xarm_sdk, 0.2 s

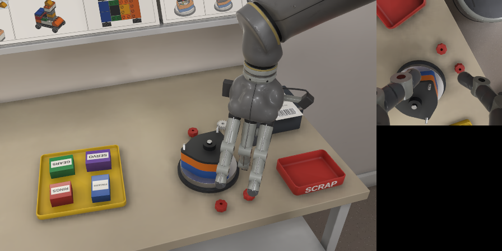R 495 153 939, 0 1 -100, -88 48 0, 54, tips 0 -39 176, 30 122 160, 0 38 179, -30 123 158. Base. Camera -134 397 1514, 78 -14 -61, -18 -98 0
arm.set_servo_cartesian([495.0, 153.3, 939.4, 180.0, 0.4, -118.5])
arm.set_gripper_position(301)
arm.move_thumb(0.0, -39.3, 176.4)
arm.move_index(30.3, 121.7, 159.7)
arm.move_middle(0.0, 37.9, 178.8)
arm.move_ring(-30.3, 123.4, 158.1)
base.move(0.0, 0.0, 0.0)

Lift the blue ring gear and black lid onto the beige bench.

arm.set_servo_cartesian([516.0, 167.8, 944.3, 179.1, 0.0, -139.0])
arm.set_gripper_position(566)
arm.move_thumb(0.0, -66.3, 175.4)
arm.move_index(30.3, 125.7, 155.7)
arm.move_middle(0.0, 63.9, 177.8)
arm.move_ring(-30.3, 124.1, 156.7)
